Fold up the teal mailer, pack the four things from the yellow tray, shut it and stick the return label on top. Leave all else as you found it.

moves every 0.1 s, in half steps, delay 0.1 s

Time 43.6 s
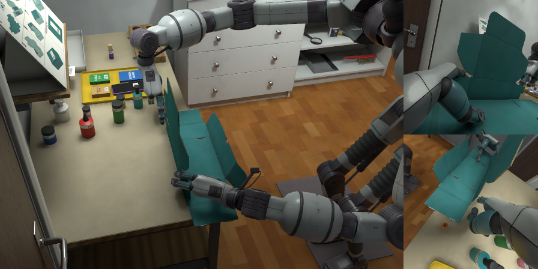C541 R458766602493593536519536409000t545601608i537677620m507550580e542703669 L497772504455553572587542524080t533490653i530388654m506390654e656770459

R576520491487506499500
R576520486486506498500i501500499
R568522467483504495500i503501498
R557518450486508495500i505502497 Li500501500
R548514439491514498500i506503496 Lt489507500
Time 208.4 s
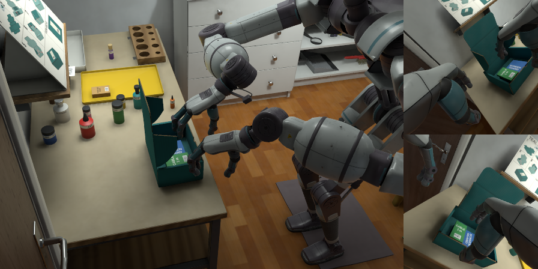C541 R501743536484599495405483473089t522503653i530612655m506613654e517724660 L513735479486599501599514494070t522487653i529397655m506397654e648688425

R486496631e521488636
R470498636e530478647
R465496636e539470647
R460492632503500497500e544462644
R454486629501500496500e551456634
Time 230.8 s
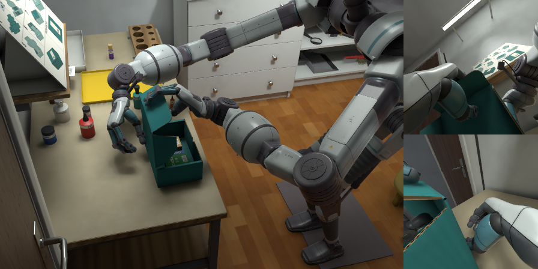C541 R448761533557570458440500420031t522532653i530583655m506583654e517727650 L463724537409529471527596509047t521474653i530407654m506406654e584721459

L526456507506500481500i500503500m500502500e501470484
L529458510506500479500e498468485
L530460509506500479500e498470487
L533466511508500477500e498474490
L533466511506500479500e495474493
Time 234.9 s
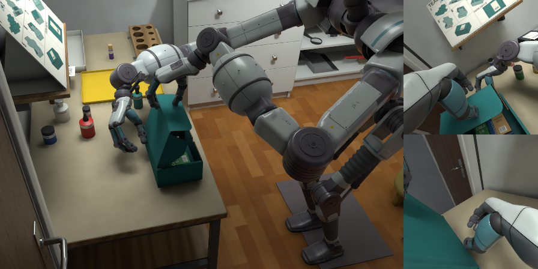C541 R449761534556571457439500421030t521533653i530583655m506583654e518729653 L474719540486599496594515530044t522474654i530410654m506410654e572699459

hold
L500504500
L503522500500500497500
L506544503503500494500
L510552504501500499500
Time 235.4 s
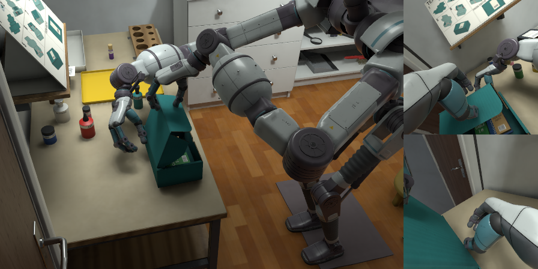C541 R449761534556571457439500421030t521533653i530583655m506583654e518729653 L474722540487599496595513530045t522475653i530410654m506410654e572699459

L514546505497500506500
L511526502
L504512501
hold
Lt499499500
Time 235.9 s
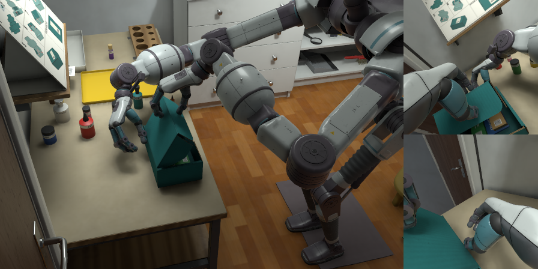C541 R449761534556571457439500421030t521533653i530583655m506583654e518729653 L477729541486599495594515530046t522476653i530410654m506410654e575704459

hold
hold
L501530501506500484500t500502500i500497501m500498501e497500503
L504556501510500468500t500506500i500494501m500494501
L507564501509500473500t500511499i500491500m500491500
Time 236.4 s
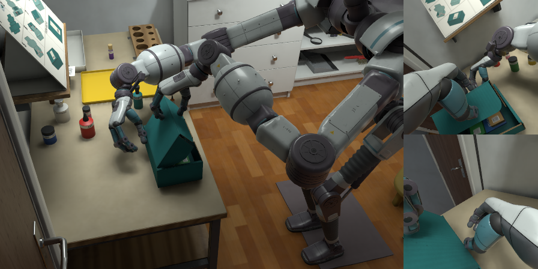C541 R449761534556571457439500421030t521533653i530583655m506583654e518729653 L478732541493600498595507530048t521477653i530408655m506409655e575704459

L509556502t500513500i500490500m500489500
L507534501t500510500
Lt500506500
L501502499t500501500
L500504500t500498500
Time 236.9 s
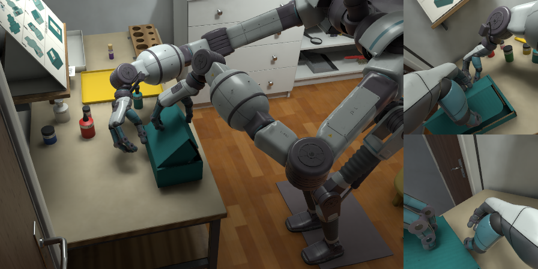C541 R449761534556571457439500421030t521533653i530583655m506583654e518729653 L480741542502600501595498530077t521494653i530397655m506397655e575708461

Lt500496500
L500504500499500501500t500495500
L509516502495500514500t500493500
L517532505491500530500t500493500
L526538507490500534500i500502500m500502500e538532483
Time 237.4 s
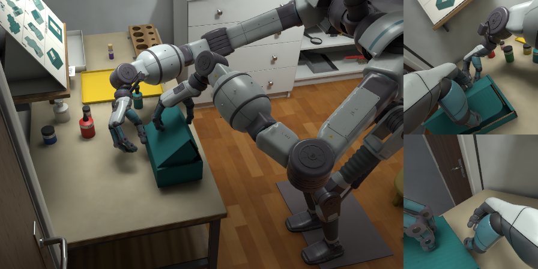C541 R449761534556570457439500421030t521533653i530583655m506583654e518729653 L481743542496600498595505530075t521492653i530397655m506397655e576709460

L529534510490500532500t501493501i500504500e532528486
L530528512494500521500i500505499m500504499
L533528511t500494500m500505499
L532528510500500500500
L527530509500500494500t499502500i500497500m499500500
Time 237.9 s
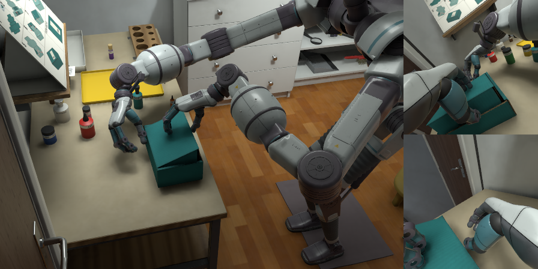C541 R449761534556570457439500421030t521533653i530583655m506583654e518729653 L488751544477597493593524529065t522484653i530401654m506398654e584717457

L522532509502500491500m500499500
L517534508504500490500t500503500e506508500
L510522504
L503508500
hold
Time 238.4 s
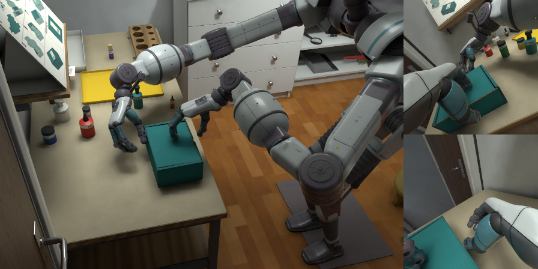C541 R449761534556571457439500421030t521533653i530583655m506583654e518729653 L492757546481598494594520529071t521487653i530397654m506395654e585719457

Lm500502501
hold
Lm500503501
R494496503t500498500i500502500m500502500 L501502499t500498500i500502500m500502500
R474478517502504504500 L506484497t500494500i500506500m500505500
R451456536502508510500 L508460491t500491500i500509500m500509500
R439448563505516518500e490466558 L509436478500504497500t500489500i500511500m500510500
R443454586508524527500e497470595 L508432464500512494500t500490500i500511500m500511500
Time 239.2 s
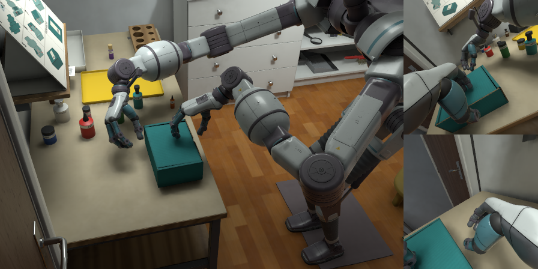C541 R443757537553573456436499423034t521531653i530585655m506585654e517726655 L493753545482598494594519529061t522483653i530402654m506400655e585718456

R445456604511532532500 L502444445498528490500t500491500i500511500m500511500
R445458610511536538500 L494460429495542485500t500491500i500504500m500510500e557434438
R445462610513536539500 L487478420494556480500t500498500i500504500m500505500e561432442
R445464610511534538500 L480490416495564479500t500498500i500502500m500504500e553438454
R445470607511534535500 L477494416496566478500i500501500m500501500
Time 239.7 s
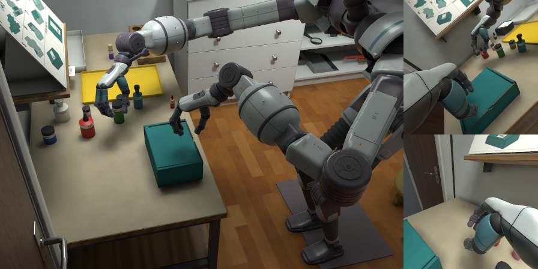C541 R427746564516588454420484442034t521531653i530585655m506585654e520718683 L493741530491599494600509500035t522469653i530414654m506415655e596703443

R446478606511532535500 L477496419496564478500t499500500m500501500e520448478
R443482606510528531500 L478494420495564479500t500497500i500501500e505456488
R442490607508524527500 L478496420495564479500t500492499i500505499m500503499e489472500
R441502611508522524500 L478496420495566476500t500498500i500501500m500501500e469482513
R440510613508520521500 L478496423495566476500e457486520
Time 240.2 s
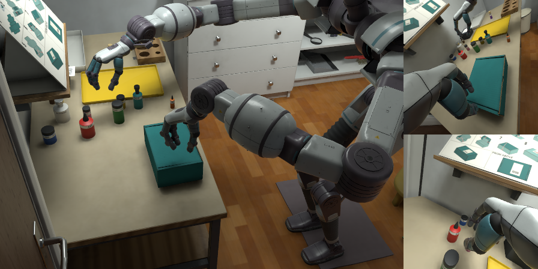C541 R409740595476590465414463464034t521531653i530585655m506585654e528715704 L488739507507599488579487440027t522466653i530418654m506418654e598691439

R437512616508520521500 L485496448496546483500m500499500e464492518
R438514614508520521500 L492500479498520493500e481496509
R440508613507520522500
R440510616507520522500
R437512610505518521500
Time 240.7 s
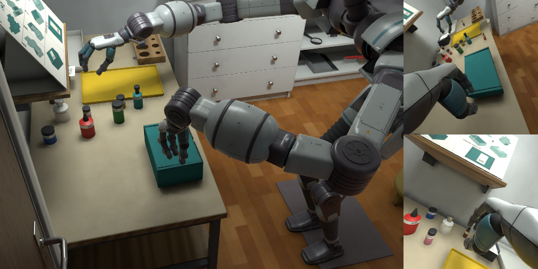C541 R394743623456586476417451475034t521531653i530585655m506585654e533717710 L486739498512598484558480421030t521467653i530417654m506417654e594690441

R435522600506518520500
R428540575505516515500
R426556548505512510500
R447544522505506507500
R478520507
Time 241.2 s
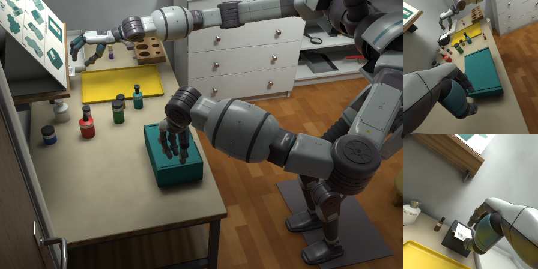C541 R374751647441580487422440484034t521531653i530585655m506585654e531723704 L486739498512598483559479422030t521467653i530417654m506417654e594689441

R499504499
hold
hold
hold
R497502497 L499502499
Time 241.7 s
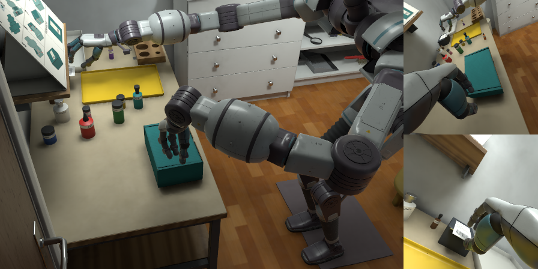C541 R373752648440579488423439483034t521531653i530585655m506585654e532724703 L486739498512598483559479422030t521467653i530417654m506417654e594689441

L499502499
hold
R500498500
hold
L499500499
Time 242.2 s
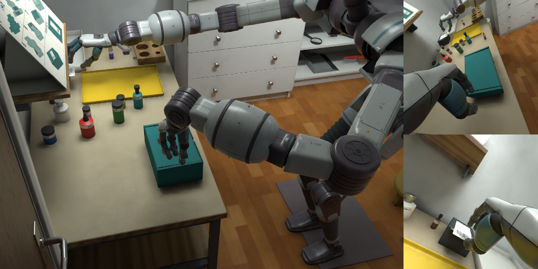C541 R373752647440579488423439484034t521531653i530585655m506585654e531724702 L485739498512598483559479422030t521467653i530417654m506417654e594690441

R497506500
R489520498
R481530497
R476532494
R473526494
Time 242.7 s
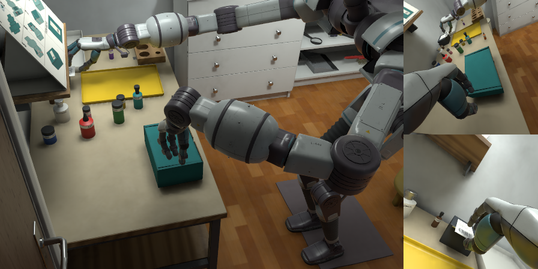C541 R369757647440579488423439484034t521531653i530585655m506585654e529725698 L485739498512598483559479422030t521467653i530417654m506417654e594690441

R469518493
R470510494
hold
hold
L501500501
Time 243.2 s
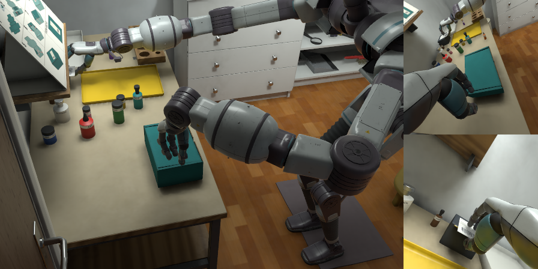C541 R364760645440579488423439483034t521531653i530585655m506585654e525722692 L485739497512598483559479422030t521467653i530417654m506417654e594689441

hold
hold
R499500499
R500500500
L500498500
hold
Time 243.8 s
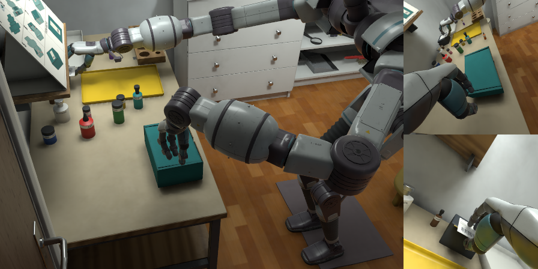C541 R364760645440579488423439484034t521531653i530585655m506585654e525722692 L485739498512598483559479422030t521467653i530417654m506417654e594690441

hold
hold
R503498500t500501500i500498500m500499500
Rt500505500i500495500m500496500
R503498500i500494500m500495500
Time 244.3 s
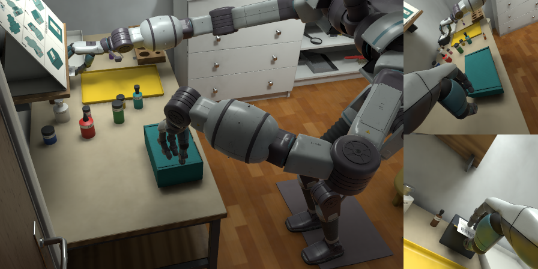C541 R365760646440579488423439484032t521532653i530583655m506584654e525723692 L485739498512598483559479422030t521467653i530417654m506417654e594689441

R503498500t500505500i500494500m500495500
R504496501t500504500i500494500m500495500
Rt500504500i500494500m500495500
R503498503t500504500i500494500m500495500
R501498501t500504500i500494500m500495500
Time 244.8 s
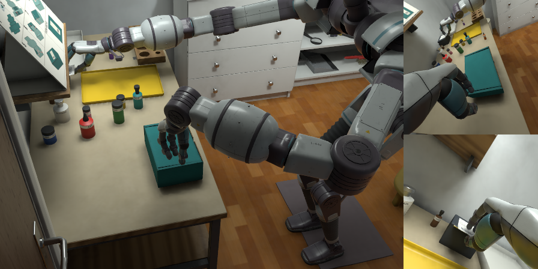C541 R365759646440579488423439484017t521538653i530575655m506577654e526723693 L485739498512598483559479422030t521467653i530417654m506417654e594689441

R501498501t500504500i500494500m500495500
R503496500t500504500i500494500m500495500
R504498501t500504500i500494499m500495500
R504498501t500504500i500498499m500495500
Rt500499500m500495500e500494506
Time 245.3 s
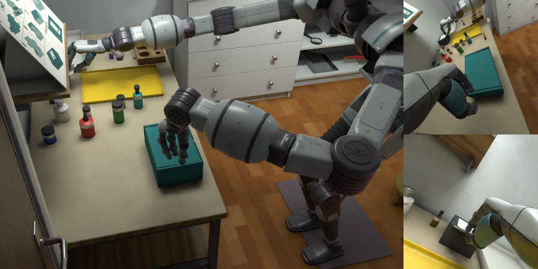C541 R366758646440579488423439484005t522544653i530568655m506569655e526723694 L485739498512598483559479422030t521467653i530417654m506417654e594689441

Rt500503499i500496499m500500499
R500500500t500508497i499492498m500498498
Rt501514496i499490497m500498498
Rt501514495i499490496m500497498
Rt501512497i500489496m500497499 L500500500
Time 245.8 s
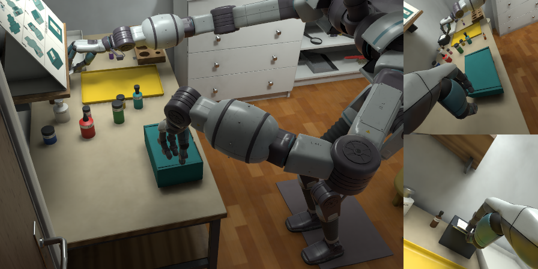C541 R366758646440579488423438484000t521548652i529567655m506567654e526722695 L485739498512598483559479422030t521467653i530417654m506417654e594689441

Rm500496499
Rt501509497
R500502500
R496486499499500501500
R493466499499500504500t501510497 L500500500
R491452498498500509500
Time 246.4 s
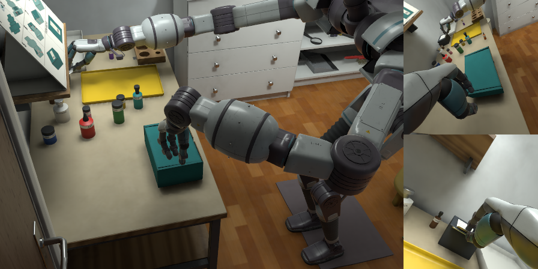C541 R366757646439578488423438484000t522548652i530565655m506566654e526722694 L485739498512598483559479422030t521467653i530417654m506417654e594689441

R491448498496500516500i499489496
R493452496495500523500
R494454497495500526500
R500458500495500526500
R510456504494500524500
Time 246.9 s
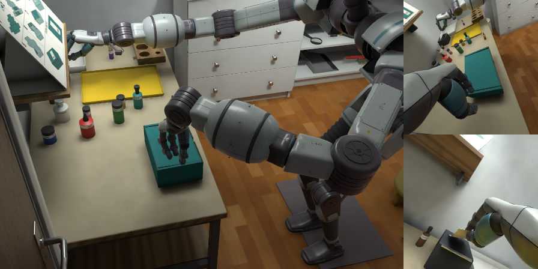C541 R363744645428568485433427486000t521549652i530563654m506565654e528728692 L486739498512598483559479422030t521467653i530417654m506417654e594689441

R527458509495500520500
R544458508498500514500
R562464497
R577470478499500504500
R586480451499500501500
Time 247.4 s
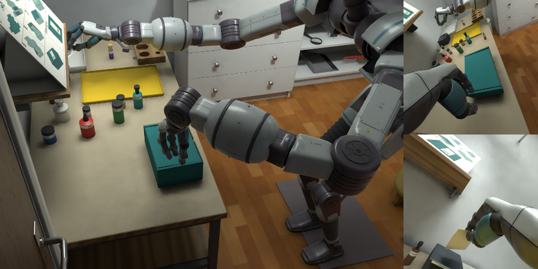C541 R371732646420557483444418488000t521549652i530563654m506565654e537740694 L485739498512598483559479422030t521467653i530417654m506417654e594689441

R589488427497500500500
R591490413e547564475
R594492407499500499500e544560470
R595490408499500499500e542556463
R597492407e541556456
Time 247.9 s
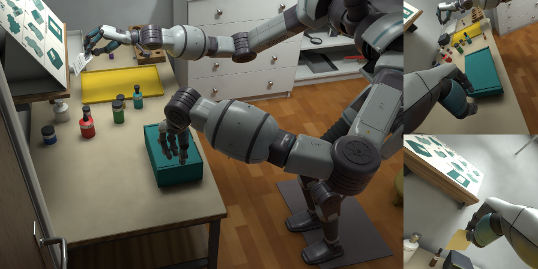C541 R395728628419556482445417489000t521549652i530563654m506565654e549755691 L485739498512598483559479422030t521467653i530417654m506417654e594689441

R595492406497500500500e539552452
R594494404
R594490404499500499500
R597492404497500497500
R595492406
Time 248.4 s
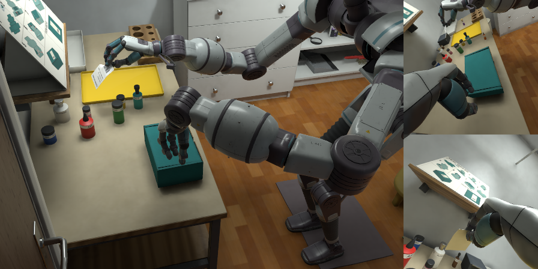C541 R419726604420556481444418491000t521549652i530563654m506565654e560769678 L485739498512598483559479422030t521467653i530417654m506417654e594689441

R595490406t502510497m501497498e536536438
R595492406499498499500
R595492406
R593494408497500497500e539530425
R588496413e522516455
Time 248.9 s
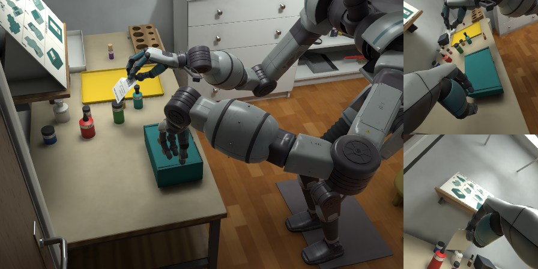C541 R447723577420557480443418493000t522549652i530563654m506565653e572780656 L485739498512598483559479422030t521467653i530417654m506417654e594689441

R580504419499500499500e502502489
R572516428e501500496
R567522434e501502496
R565524435499498499500e504504493
R565524435e498500493
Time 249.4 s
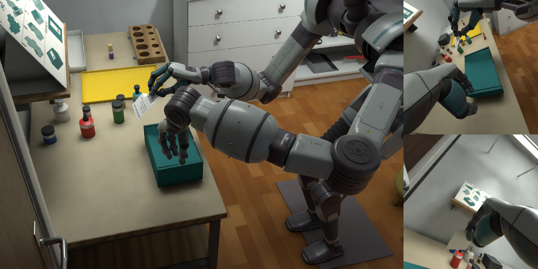C541 R466726557421557479443418494000t522550652i530563654m506565653e573781653 L485739498512598483559479422030t521467653i530417654m506417654e594689441

R565526435e493496493
R565526438499500499500e481490497
R559524442e491496486
R537516463
hold
